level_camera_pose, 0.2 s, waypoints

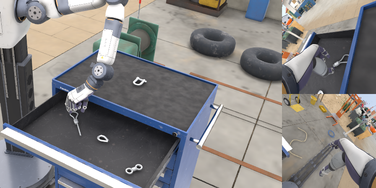R -599 637 1063, 0 100 0, -10 0 -99, 96, tips 15 -12 123, 21 106 124, 4 106 125, -13 107 122, -28 104 102. L -177 912 1206, 0 100 0, 95 0 32, 23, tips 15 -21 124, 15 -74 125, 6 -43 74, -9 -40 66, -21 -39 60. Base. Camera 1835, 6 55 83, 99 -12 0
R350659516500600500490500401096t500500500i500500500m500500500r500500500l500500500 L456728552500600500595500532023t500500500i500500500m500500500r500500500l500500500 B500500500

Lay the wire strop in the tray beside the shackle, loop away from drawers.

L456735552500600500595500532023i500501500m500499500r500500499
